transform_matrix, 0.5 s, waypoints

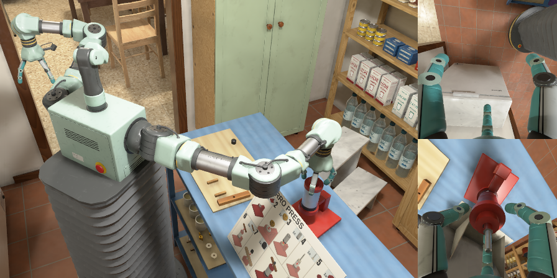R 337 -674 220, 0 0 -100, -37 -93 0, 74, tips 0 -45 147, 39 22 146, -39 23 147. L 223 561 349, 0 0 -100, 0 -100 0, 142, tips 0 82 147, 71 -41 147, -71 -41 147. Base. Camera -704 -867 1246, 66 40 -64, 51 -86 -1
right matrix: 0.930 -0.366 0.000 0.337 -0.366 -0.930 0.002 -0.674 -0.001 -0.002 -1.000 0.220; gripper: 0.074; thumb: 0.000 -0.045 0.147; index: 0.039 0.022 0.146; middle: -0.039 0.023 0.147
left matrix: 1.000 0.000 -0.002 0.223 0.000 -1.000 0.001 0.561 -0.002 -0.001 -1.000 0.349; gripper: 0.142; thumb: 0.000 0.082 0.147; index: 0.071 -0.041 0.147; middle: -0.071 -0.041 0.147
base: 0.000 0.000 0.000

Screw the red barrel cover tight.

right matrix: 0.927 -0.374 0.000 0.337 -0.374 -0.927 0.003 -0.674 -0.001 -0.002 -1.000 0.219; gripper: 0.062; thumb: 0.000 -0.038 0.147; index: 0.033 0.019 0.146; middle: -0.034 0.019 0.147
left matrix: 1.000 0.001 -0.001 0.223 0.001 -1.000 -0.001 0.561 -0.001 0.001 -1.000 0.349
